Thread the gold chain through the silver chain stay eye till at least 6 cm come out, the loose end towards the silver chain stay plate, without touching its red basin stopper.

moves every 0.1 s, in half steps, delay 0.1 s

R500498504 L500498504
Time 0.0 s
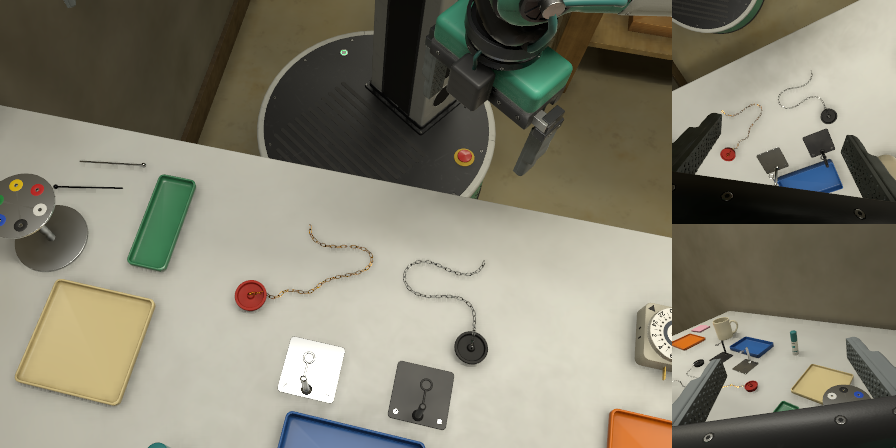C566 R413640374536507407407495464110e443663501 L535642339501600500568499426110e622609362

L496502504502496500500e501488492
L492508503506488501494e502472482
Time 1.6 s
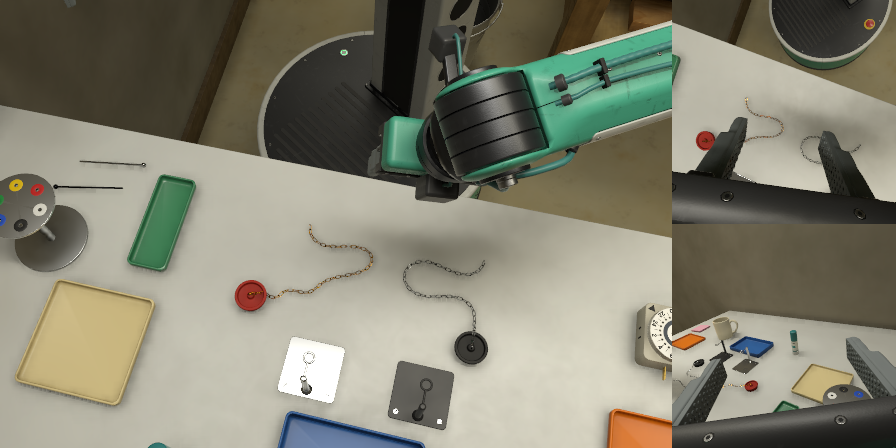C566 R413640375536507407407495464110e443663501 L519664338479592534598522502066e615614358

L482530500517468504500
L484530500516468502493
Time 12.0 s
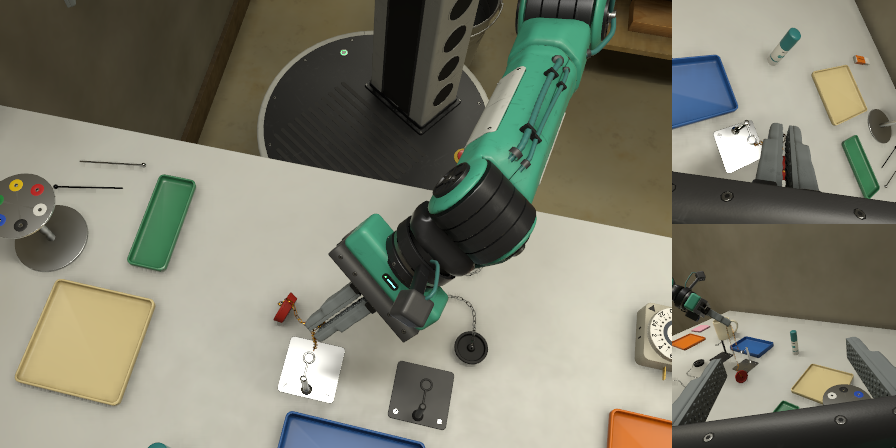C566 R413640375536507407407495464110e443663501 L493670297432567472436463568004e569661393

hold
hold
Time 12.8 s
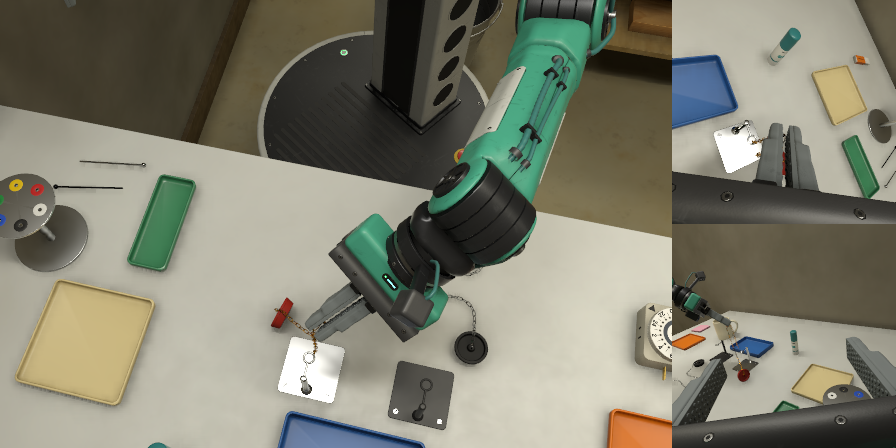C566 R413640375536507407407495464110e443663501 L493670297432567472436463568004e569661393

hold
hold
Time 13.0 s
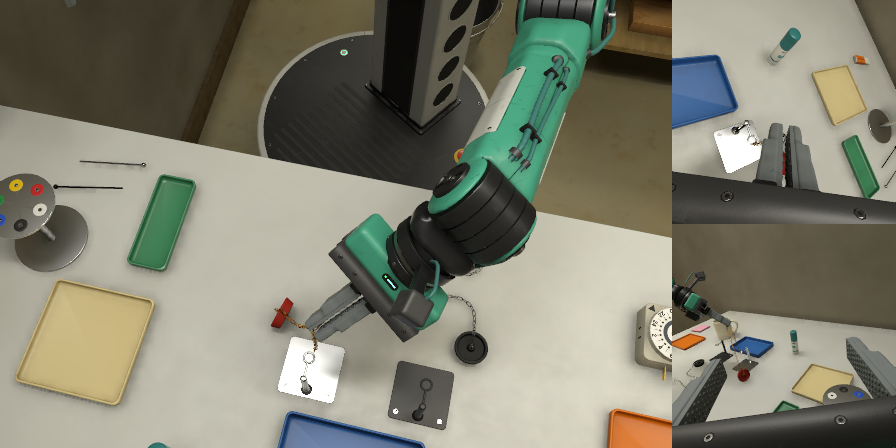C566 R413640375536507407407495464110e443663501 L493670297432567472436463568004e569661393

hold
hold
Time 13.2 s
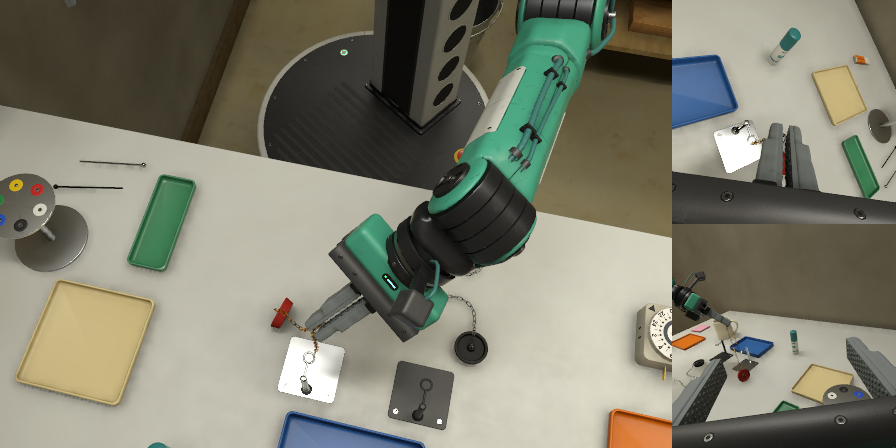C566 R413640375536507407407495464110e443663501 L493670297432567472436463568004e569661393

hold
hold
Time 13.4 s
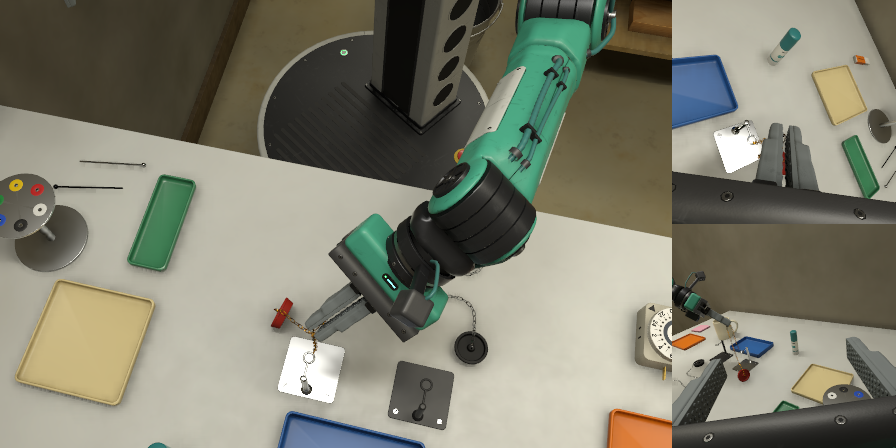C566 R413640375536507407407495464110e443663501 L493670297432567472436463568004e569661393

hold
hold
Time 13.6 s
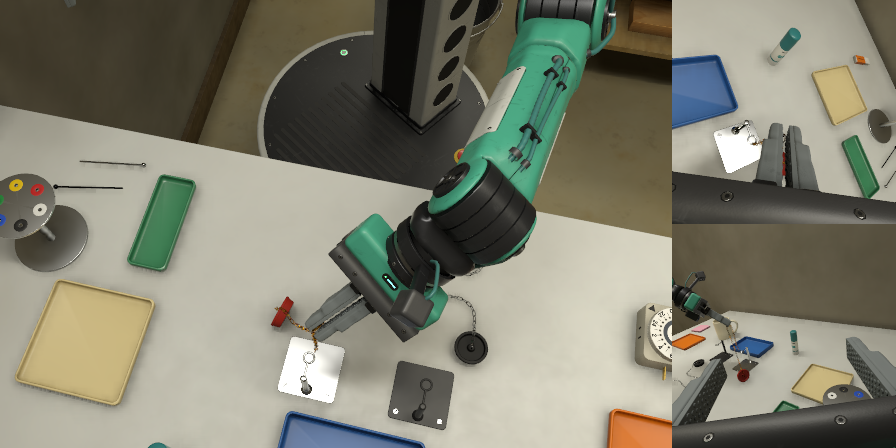C566 R413640375536507407407495464110e443663501 L493670297432567472436463568004e569661393

hold
hold
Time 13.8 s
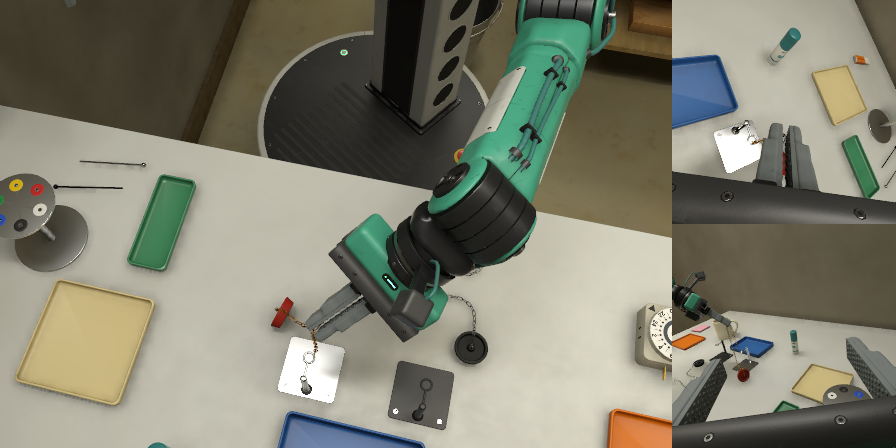C566 R413640375536507407407495464110e443663501 L493670297432567472436463568004e569661393

hold
hold
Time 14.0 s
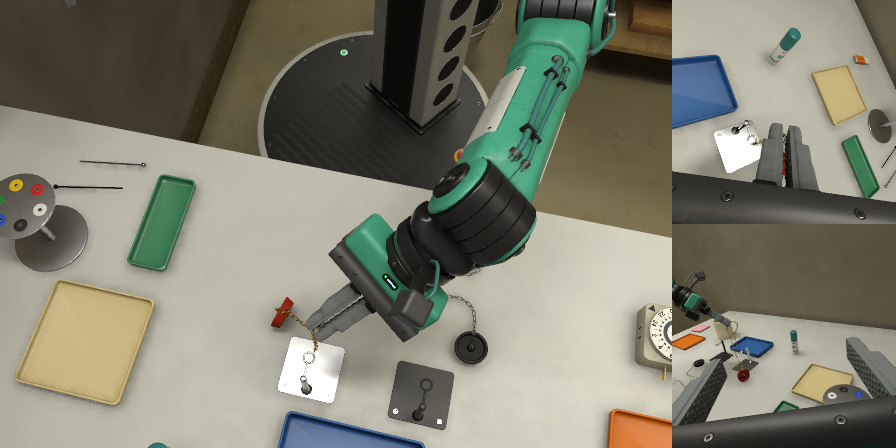C566 R413640375536507407407495464110e443663501 L493670297432567472436463568004e569661393

hold
hold
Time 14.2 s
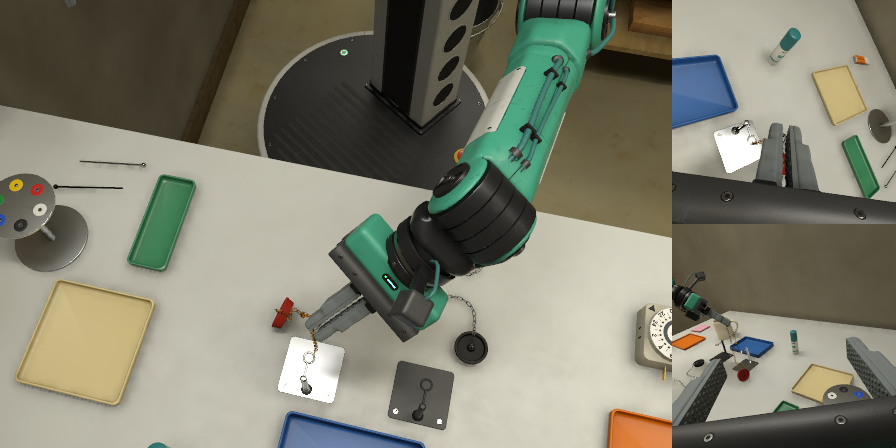C566 R413640375536507407407495464110e443663501 L493670297432567472436463568004e569661393

hold
hold
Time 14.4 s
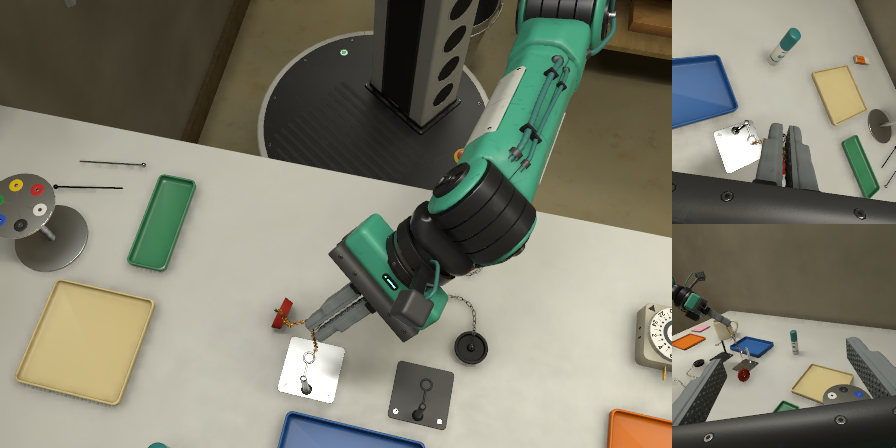C566 R413640375536507407407495464110e443663501 L493670297432567472436463568004e569661393

hold
hold
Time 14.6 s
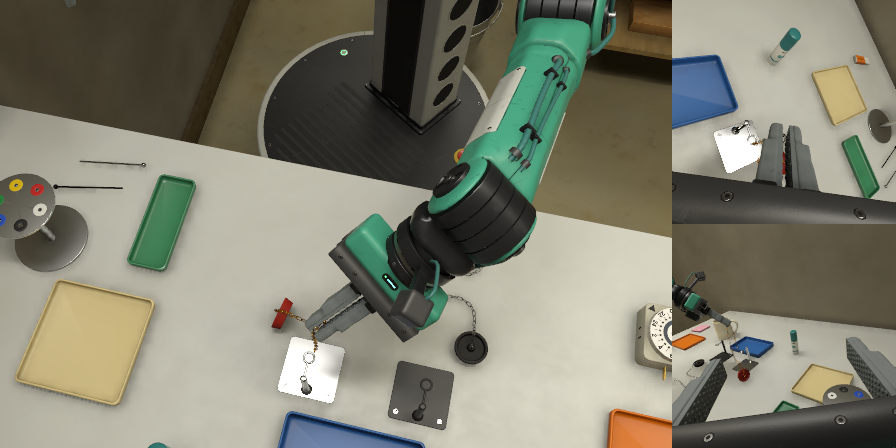C566 R413640375536507407407495464110e443663501 L493670297432567472436463568004e569661393

hold
hold
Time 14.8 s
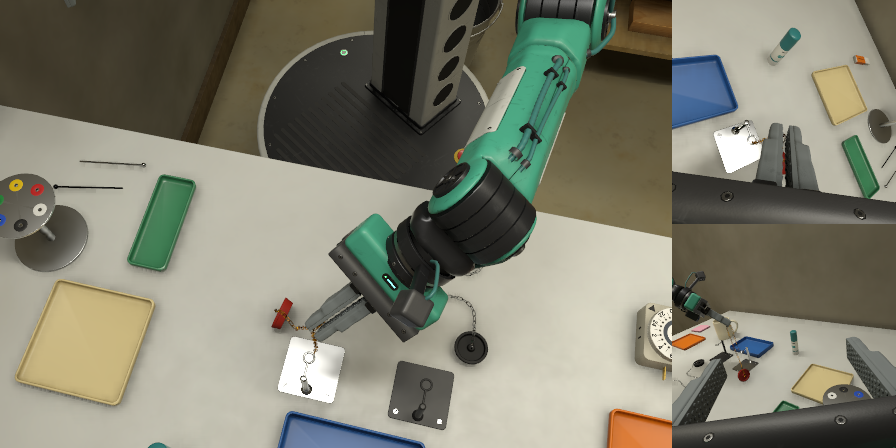C566 R413640375536507407407495464110e443663501 L493670297432567472436463568004e569661393

hold
hold
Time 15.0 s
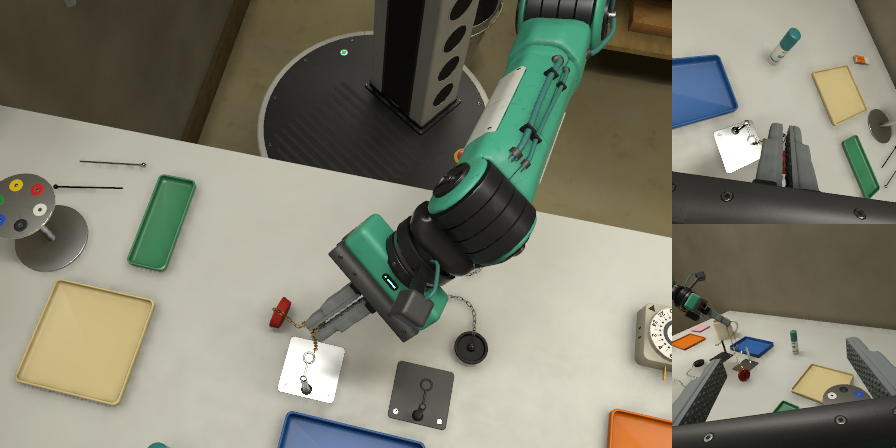C566 R413640375536507407407495464110e443663501 L493670297432567472436463568004e569661393

hold
hold
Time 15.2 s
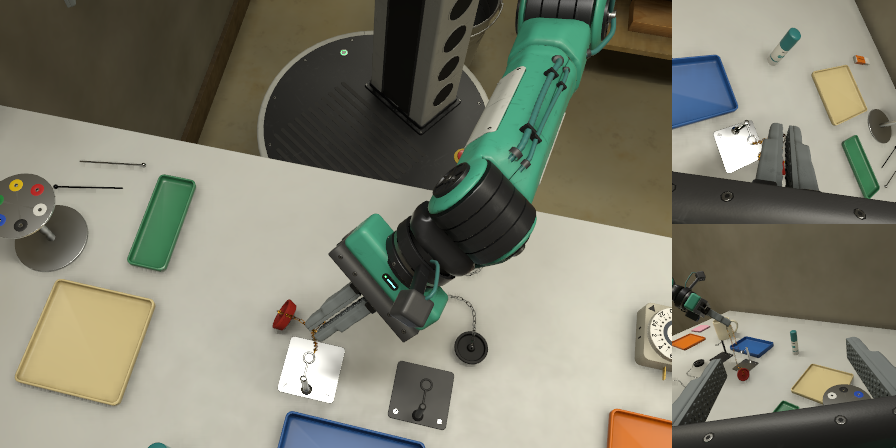C566 R413640375536507407407495464110e443663501 L493670297432567472436463568004e569661393

hold
hold
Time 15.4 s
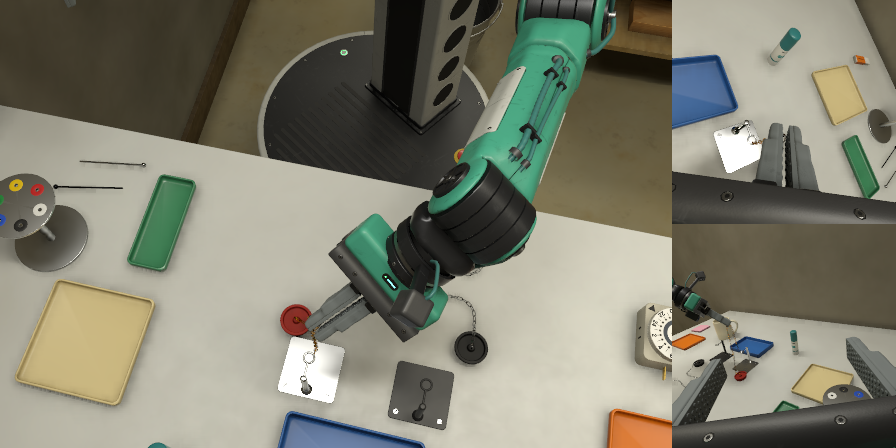C566 R413640375536507407407495464110e443663501 L493670297432567472436463568004e569661393

hold
hold
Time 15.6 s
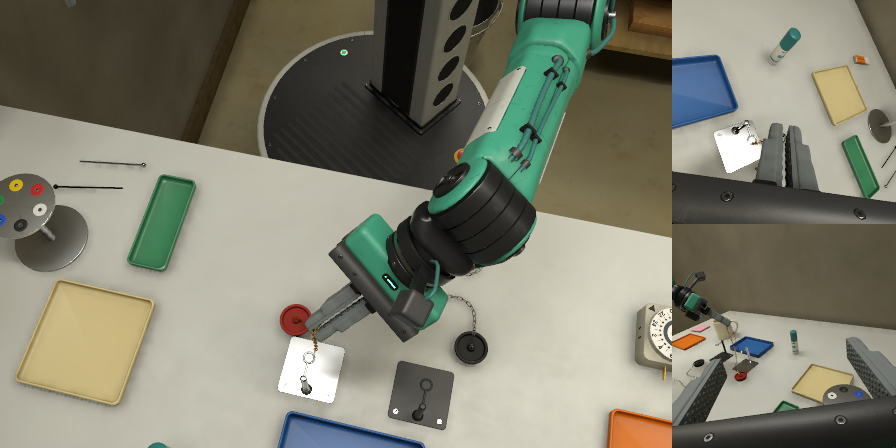C566 R413640375536507407407495464110e443663501 L493670297432567472436463568004e569661393

hold
hold
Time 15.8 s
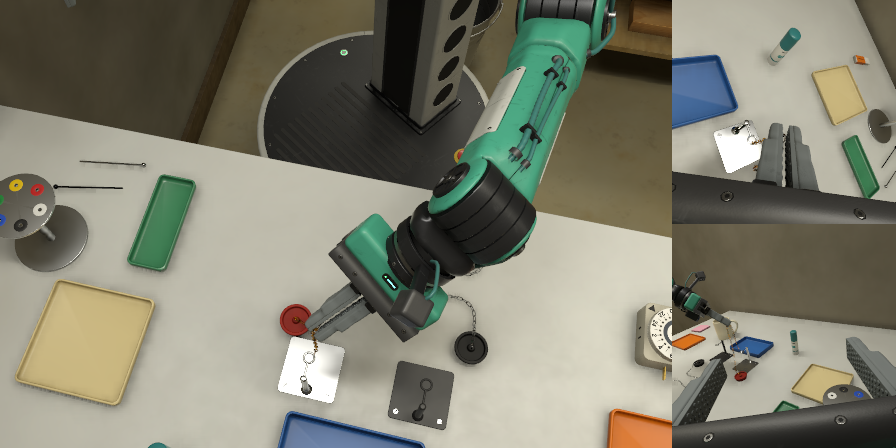C566 R413640375536507407407495464110e443663501 L493670297432567472436463568004e569661393

hold
hold
